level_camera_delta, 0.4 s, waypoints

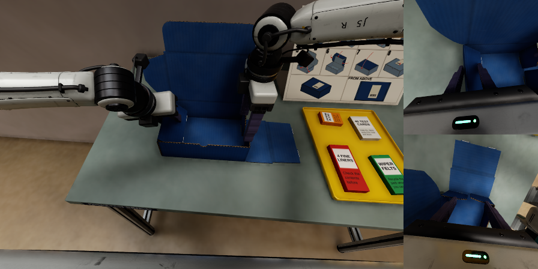R 127 408 338, 0 100 0, -2 0 -100, 85. L -97 429 375, 19 85 49, 98 -19 -4, 43. Base. Head 2 54. Camera 495, 0 81 59, 100 0 0

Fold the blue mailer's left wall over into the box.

R501514498500500501501 L495536524525497521479 B499500500 E500499
